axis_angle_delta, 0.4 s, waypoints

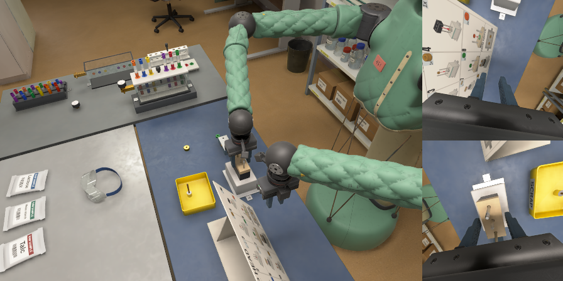R 768 84 932, 0 2 -100, 100 7 0, 53. L 748 348 1039, 0 0 -100, -100 -7 0, 29. Camera 1017 800 1863, -13 -67 -73, -96 26 -6

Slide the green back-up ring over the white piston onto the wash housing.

right position: 0.1 0.0 1.3; gripper: 5.4
left rotation: -0.82 -0.13 -0.56 0.1
